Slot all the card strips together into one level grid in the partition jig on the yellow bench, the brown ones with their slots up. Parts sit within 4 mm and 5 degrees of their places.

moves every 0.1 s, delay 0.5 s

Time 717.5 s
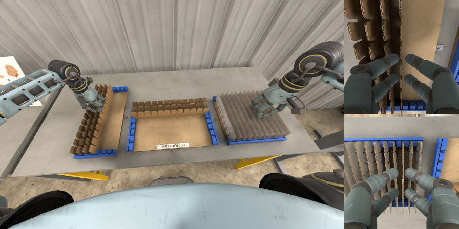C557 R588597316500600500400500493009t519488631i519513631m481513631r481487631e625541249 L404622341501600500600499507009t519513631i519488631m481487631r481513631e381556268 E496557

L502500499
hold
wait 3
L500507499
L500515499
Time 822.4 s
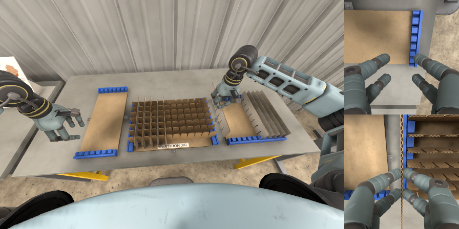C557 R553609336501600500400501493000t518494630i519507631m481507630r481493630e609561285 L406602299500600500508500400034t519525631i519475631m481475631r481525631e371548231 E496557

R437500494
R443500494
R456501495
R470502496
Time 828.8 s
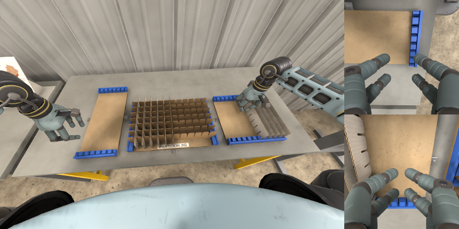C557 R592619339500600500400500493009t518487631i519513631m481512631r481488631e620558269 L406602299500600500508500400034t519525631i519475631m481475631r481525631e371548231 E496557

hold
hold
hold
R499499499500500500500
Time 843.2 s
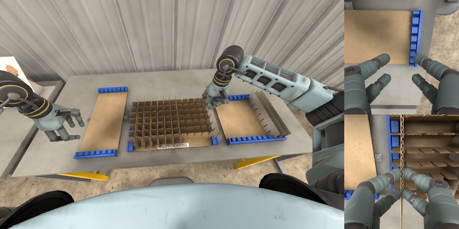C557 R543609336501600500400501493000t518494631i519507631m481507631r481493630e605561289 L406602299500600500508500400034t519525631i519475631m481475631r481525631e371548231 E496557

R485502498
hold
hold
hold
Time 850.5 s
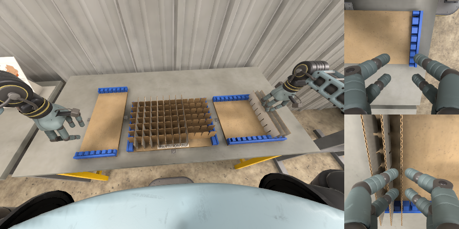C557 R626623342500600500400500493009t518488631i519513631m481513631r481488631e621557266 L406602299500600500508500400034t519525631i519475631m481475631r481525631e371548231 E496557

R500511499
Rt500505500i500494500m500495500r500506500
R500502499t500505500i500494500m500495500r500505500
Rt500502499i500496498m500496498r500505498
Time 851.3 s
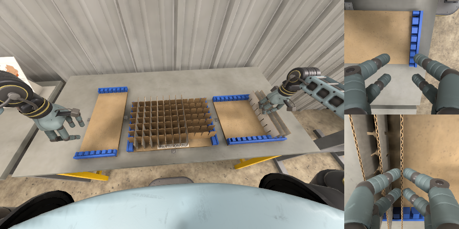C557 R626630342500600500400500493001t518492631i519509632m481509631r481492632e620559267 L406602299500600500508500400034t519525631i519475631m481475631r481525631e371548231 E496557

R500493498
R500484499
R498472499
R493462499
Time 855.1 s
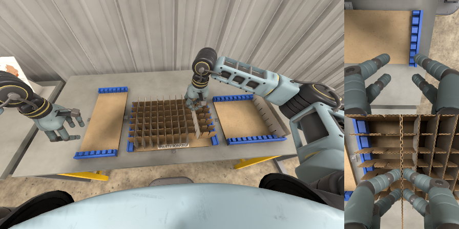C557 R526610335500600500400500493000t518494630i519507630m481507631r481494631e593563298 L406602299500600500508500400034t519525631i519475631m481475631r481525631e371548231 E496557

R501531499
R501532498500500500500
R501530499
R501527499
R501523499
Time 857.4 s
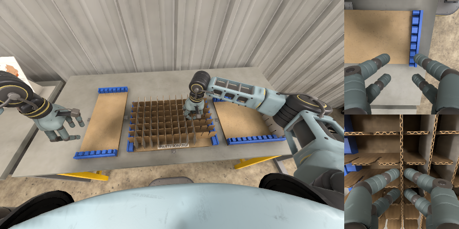C557 R526631334500600500400500494008t518488630i519512631m481512631r481489631e592571296 L406602299500600500508500400034t519525631i519475631m481475631r481525631e371548231 E496557

R522474501
R536479502
R551488503
R562494504t500503500i500497500m500497500r500503500
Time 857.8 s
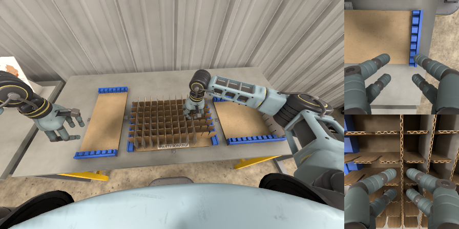C557 R526629335500600500400500494014t518485630i519515631m481515631r481484631e592570296 L406602299500600500508500400034t519525631i519475631m481475631r481525631e371548231 E496557

R568498504t500502500i500495499m500495499r500505499
R570500504t500502500i500498500m500498500r500503500
R569500504t500503499i500495498m500494498r500506498
R569500504t500499500i500501500m500501500r500499500
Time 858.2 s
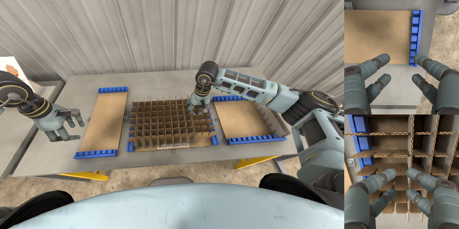C557 R532620335500600500400500494014t518485630i519515631m481515631r481484631e597567294 L406603299500600500508500400034t519525631i519475631m481475631r481525631e371548231 E496557

R569499504t500503499i500494498m500494498r500506498
R569499504t500507497i500488495m500489495r500512495
R569500504t500510496i500484493m500484493r500516493
R569500504t500496502i500505502m500504502r500495502
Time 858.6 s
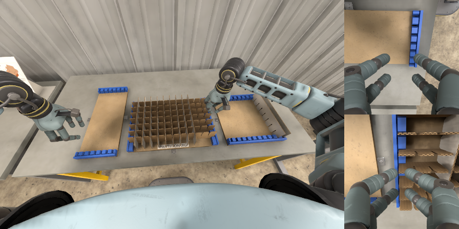C557 R554619337499600500400500494009t518487630i519512630m481512630r481488631e610563284 L406602299500600500508500400034t519525631i519475631m481475631r481525631e371548231 E496557

R569500505t500495503m500506503
R569499505t500496502
R569499505
R568500504i500502501
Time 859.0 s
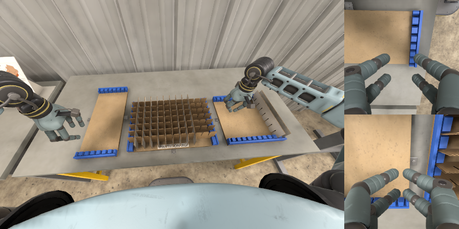C557 R578619338500600500400500493001t518490629i519507629m481508629r481493629e618559273 L406602299500600500508500400034t519525631i519475631m481475631r481525631e371548231 E496557

R563504504m500501500
R557508503m500501500
R544511502
R531510501
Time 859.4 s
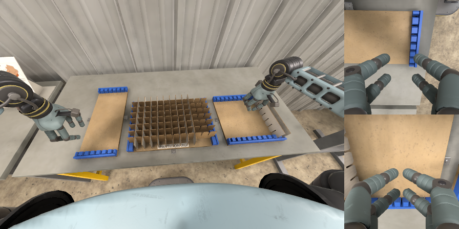C557 R602619340499600500400499493007t518487631i519511630m481510630r481489630e621556266 L406602299500600500508500400034t519525631i519475631m481475631r481525631e371548231 E496557

R516507501
hold
hold
hold
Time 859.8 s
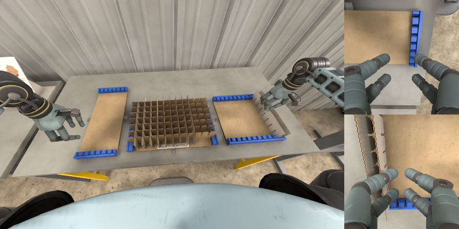C557 R624620341499600500400499493009t518487631i519512631m481512631r481488631e621556265 L406602299500600500508500400034t519525631i519475631m481475631r481525631e371548231 E496557

hold
hold
hold
R498499499
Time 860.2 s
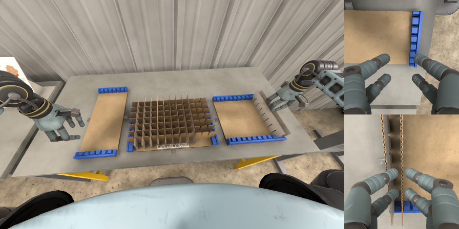C557 R633623342500600500400500494009t518487631i519513631m481512631r481488631e620557267 L406602299500600500508500400034t519525631i519475631m481475631r481525631e371548231 E496557

Re500497502
hold
hold
hold
hold
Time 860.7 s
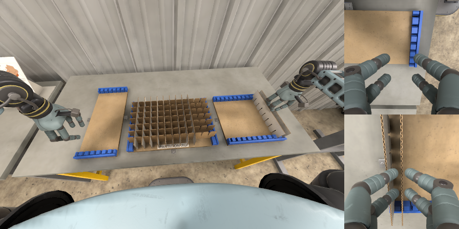C557 R633623342500600500400500494009t518487631i519513631m481512631r481488631e620557267 L406602299500600500508500400034t519525631i519475631m481475631r481525631e371548231 E496557

R500507499500499500500
R500514500
R499519500
R499517499t500504500i500495500m500495500r500504500
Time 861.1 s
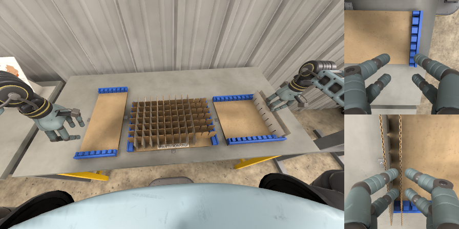C557 R632623342500600500400500494009t518487631i519513631m481512631r481488631e620557267 L406602299500600500508500400034t519525631i519475631m481475631r481525631e371548231 E496557

R500511499
R501506498t500504500i500495500r500505500
Rt500504500i500495500m500495500r500505500
R500500499t500504500i500499500m500499500r500499500
Rt500503498i500493497m500493497r500506497
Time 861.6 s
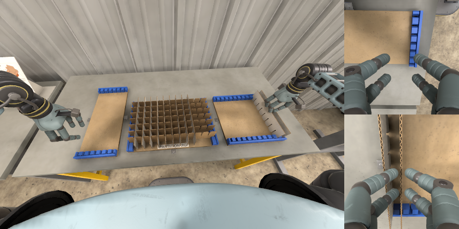C557 R632627342500600500400500493009t518487631i519513631m481512631r481488631e620558268 L406602299500600500508500400034t519525631i519475631m481475631r481525631e371548231 E496557

Rt500507496i500486493m500486493r500513493
Rt500511494i500480489m500481489r500519490
R500498499i500482490m500482490
R499493499
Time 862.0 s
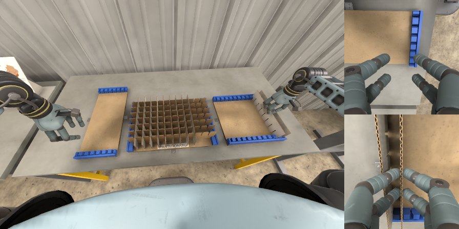C557 R633630342500600500400500493000t518492631i519508632m481508631r481492631e620559268 L406602299500600500508500400034t519525631i519475631m481475631r481525631e371548231 E496557

R499485499
R498473499
R494463498
R483457498
R470458497
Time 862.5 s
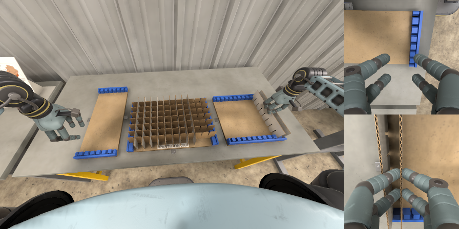C557 R632630342500600500400500493000t518493630i519506630m481506630r481493630e620559268 L406602299500600500508500400034t519525631i519475631m481475631r481525631e371548231 E496557

R456466496
R445477494
R439487494
R436494494
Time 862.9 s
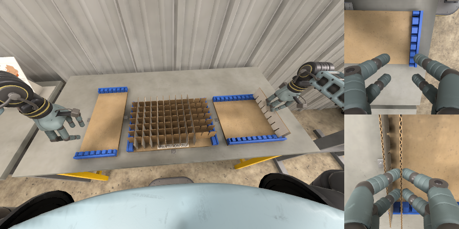C557 R632623342500600500400500493000t518493630i519506630m481506630r481493630e620557267 L406602299500600500508500400034t519525631i519475631m481475631r481525631e371548231 E496557

R434499494
R434501493
R433501493e492503518
R434500493
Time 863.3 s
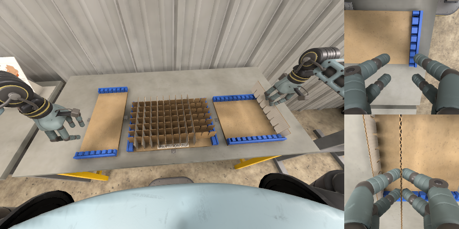C557 R619611341501600500400501493000t518493630i519506630m481506630r481493630e622554265 L406602299500600500508500400034t519525631i519475631m481475631r481525631e371548231 E496557

R434500494
R434500494
R434500494
R435499493
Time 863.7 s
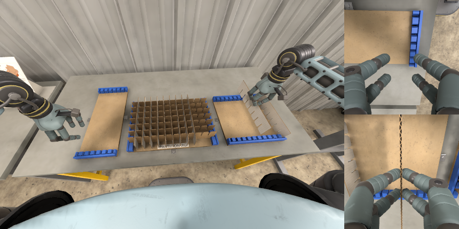C557 R597609340501600500400501493000t518493630i519506630m481506630r481493630e621555267 L406602299500600500508500400034t519525631i519475631m481475631r481525631e371548231 E496557

R435499493
R436500493
R441500494
R448501495
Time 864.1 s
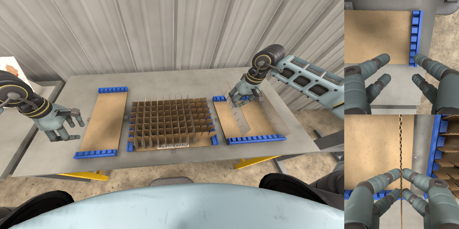C557 R574609338501600500400501493000t518493630i519506630m481506630r481493630e617556275 L406602299500600500508500400034t519525631i519475631m481475631r481525631e371548231 E496557

R460502496
R473503497
R486502497
hold
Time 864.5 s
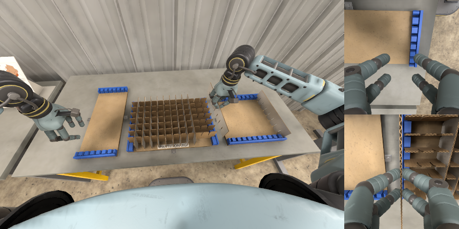C557 R551609336501600500400501493000t518493630i519506630m481506630r481493630e608560286 L406602299500600500508500400034t519525631i519475631m481475631r481525631e371548231 E496557

hold
hold
hold
hold
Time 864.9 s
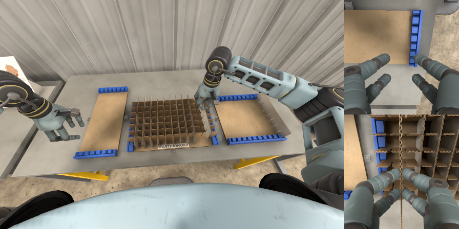C557 R536610335501600500400501493000t518493630i519506630m481506630r481493630e600562294 L406602299500600500508500400034t519525631i519475631m481475631r481525631e371548231 E496557

hold
R502500499
hold
hold
hold
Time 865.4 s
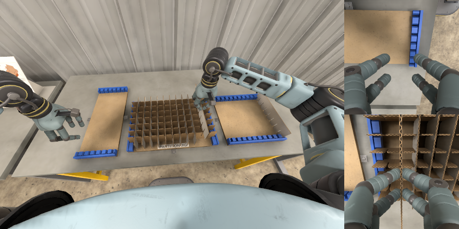C557 R534610335500600500400500493000t518493630i519506630m481506630r481493630e599562294 L406602299500600500508500400034t519525631i519475631m481475631r481525631e371548231 E496557

R501507500
R501516500
R501526500
R501531500
R501532499
R501531498
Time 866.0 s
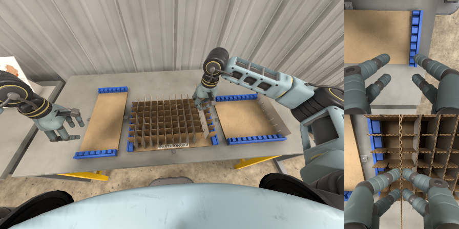C557 R534610335500600500400500493000t518493630i519506630m481506630r481493630e599562294 L406602299500600500508500400034t519525631i519475631m481475631r481525631e371548231 E496557

R501527499
R501523499
R501520497
R501517495
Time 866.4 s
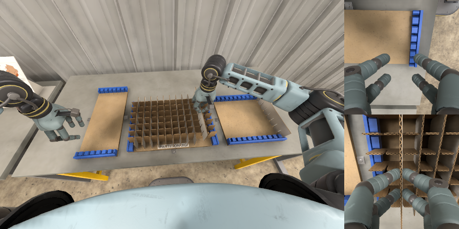C557 R535617336500600500400500493000t518493630i519506630m481506630r481493630e599565294 L406602299500600500508500400034t519525631i519475631m481475631r481525631e371548231 E496557

hold
hold
Rt500511495i500483492m500484492
hold
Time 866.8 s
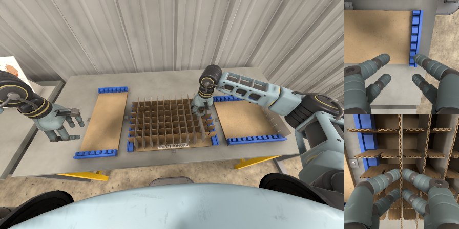C557 R535626336500600500400500493000t518493630i519506630m481506630r481492630e598568293 L406602299500600500508500400034t519525631i519475631m481475631r481525631e371548230 E496557

R501501499
Rt500508496i500487494m500488494r500514494
Rt500503499i500496498m500496498r500505498
R501500499t500499500i500501500m500501500r500499500
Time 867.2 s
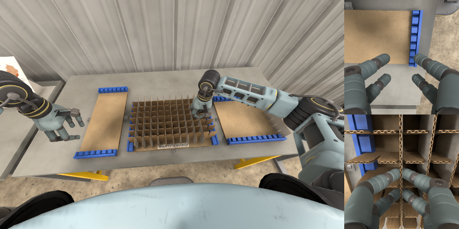C557 R535630336500600500400500493000t518493630i519506630m481506630r481493630e598570293 L406602299500600500508500400034t519525631i519475631m481475631r481525631e371548231 E496557

Rt500497500i500503500m500503500r500497500
Rt500495500i500505500m500505500r500495500
Rt500493500i500507500m500507500r500493500
hold
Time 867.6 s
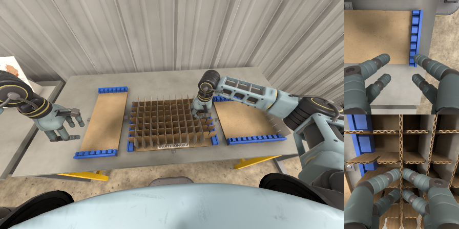C557 R535630336500600500400500493000t518493630i519506630m481506630r481493630e598570293 L406602299500600500508500400034t519525631i519475631m481475631r481525631e371548231 E496557

Rr500497500
R500498499
R500494499
R501488499
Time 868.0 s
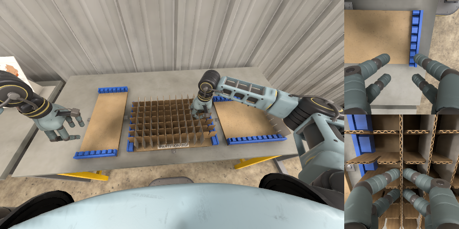C557 R535631335500600500400500493004t518490630i519510631m481509630r481490630e598570292 L406602299500600500508500400034t519525631i519475631m481475631r481525631e371548231 E496557

R504479499e504489501
R508472500t500500501
R521473501
R535478502
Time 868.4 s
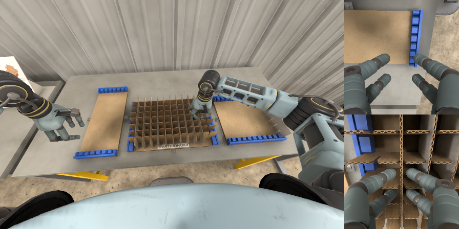C557 R535630335500600500400500493015t518484630i519515631m481515631r481485631e598570293 L406602299500600500508500400034t519525631i519475631m481475631r481525631e371548231 E496557

R550488503
R560494504t500503500i500497501m500497501r500503501
R566498504t500504499i500495499m500496499r500504499
R568500504i500498500m500498500r500502500
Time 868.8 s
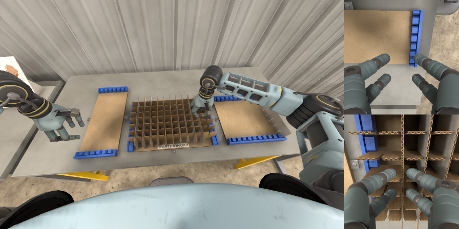C557 R535625335500600500400500493015t518484631i519515631m481515631r481485631e599567293 L406602299500600500508500400034t519525631i519475631m481475631r481525631e371548231 E496557

R569500504t500505498i500493497m500494497r500506497
R568500504t500500501i500500501m500500501r500500501
R568499504t500499501i500501501
R568499504
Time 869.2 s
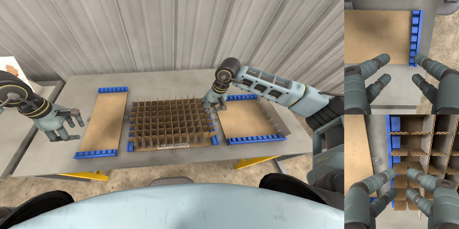C557 R550619337500600500400500493014t518484631i519515631m481515631r481485631e608563286 L406602299500600500508500400034t519525631i519475631m481475631r481525631e371548231 E496557

R568500504
R568500504
R568500504
R568499505
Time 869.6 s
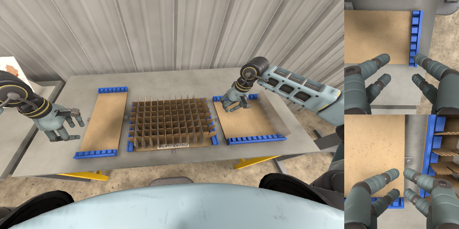C557 R574619338500600500400500493004t518489630i519510630m481510630r481490630e617559275 L406602299500600500508500400034t519525631i519475631m481475631r481525631e371548231 E496557

R568499504
R566500504
R562504504
R556509503
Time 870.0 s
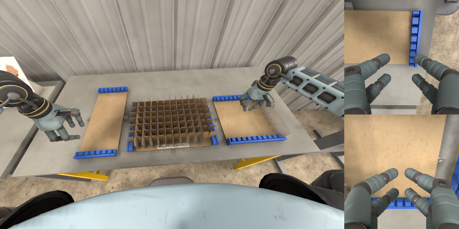C557 R597619340499600500400499493009t518487631i519512631m481513631r481487631e621557267 L406602299500600500508500400034t519525631i519475631m481475631r481525631e371548231 E496557

R543511503e494503511
R530510501e495503510
R515506501e497499508
R506503500e498501503
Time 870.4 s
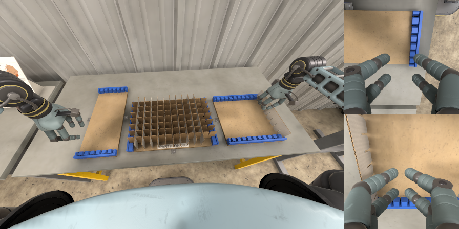C557 R621619341499600500400499493009t518487631i519512631m481513631r481487631e621556265 L406602299500600500508500400034t519525631i519475631m481475631r481525631e371548231 E496557

Re499501501
hold
hold
R499507499
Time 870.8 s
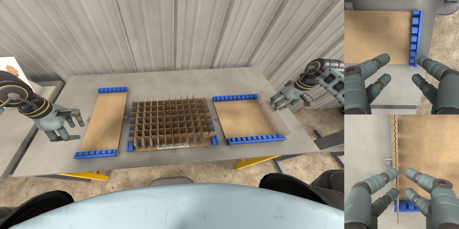C557 R638623342499600500400499493009t518487631i519512631m481513631r481487631e620557269 L406602299500600500508500400034t519525631i519475631m481475631r481525631e371548231 E496557

R500514499
R500518498
R500517498t500505500i500494500m500494500r500506500
R499511499
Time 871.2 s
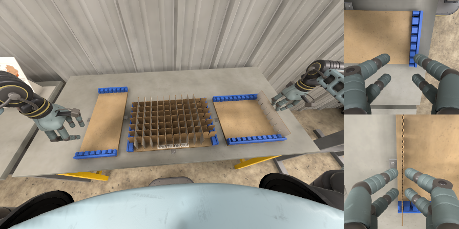C557 R640623343500600500400500493009t518487631i519512631m481513631r481487631e619557269 L406602299500600500508500400034t519525631i519475631m481475631r481525631e371548231 E496557

R499506499t500506500m500494500r500506500
Rr500503499
Rt500505497i500492496m500492496r500508496
Rt500509495i500485492m500485492r500515492
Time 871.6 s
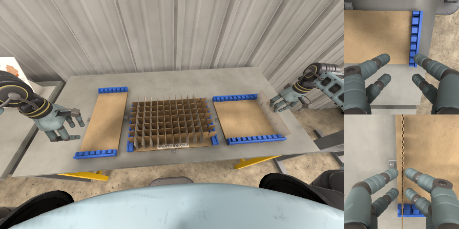C557 R640627343500600500400500493009t518487631i519512631m481513631r481487631e619559270 L406602299500600500508500400034t519525631i519475631m481475631r481525631e371548231 E496557

Rt500512493i500480488m500480488r500519489
Rt500511494i500481490m500482490
R500499499
R500492499
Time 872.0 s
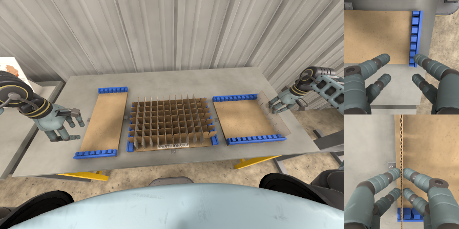C557 R640630343500600500400500493000t518492632i519508632m481508632r481492632e619559270 L406602299500600500508500400034t519525631i519475631m481475631r481525631e371548231 E496557

R499483499
R497469499
R491459498
R478455497
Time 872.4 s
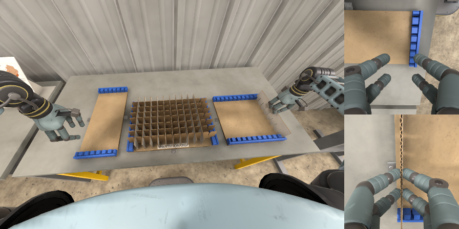C557 R640630342500600500400500493000t518493630i519507631m481506631r481493631e619560270 L406602299500600500508500400034t519525631i519475631m481475631r481525631e371548231 E496557

R463457496
R448469495
R438481494
R432491494
